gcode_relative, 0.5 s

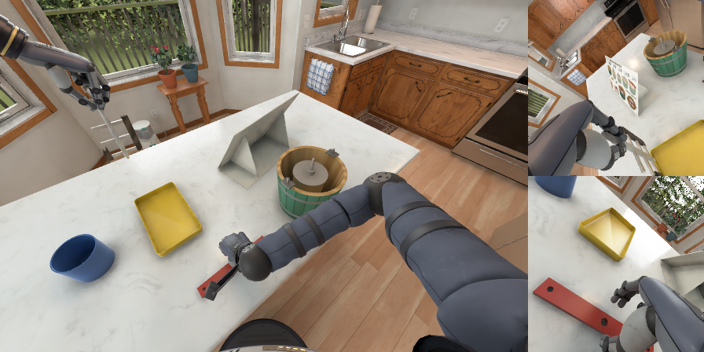R 344 83 43, 0 0 -100, 80 60 0, 51, tips 15 14 124, 24 79 125, 6 80 125, -10 40 66, -22 39 60. L 595 391 428, 0 0 -100, -60 80 0, 1, tips 16 -37 124, 24 -51 126, 7 -56 125, -10 -43 56, -22 -42 51. Base. Head -2 48. Camera 129 -3 664, 67 -2 -74, -4 -100 0

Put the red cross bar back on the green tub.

T1 G91 G1 X-2.6 Y-0.9 Z-27.1 A-0.1 B0.0 C1.1 S35.5
T1 M100 (thumb) 0.0 7.5 0.1
T1 M100 (index) 0.0 -8.4 0.1
T1 M100 (middle) 0.0 -9.1 0.1
T2 G91 G1 X0.0 Y0.0 Z0.0 A0.0 B0.0 C0.0 S0.0
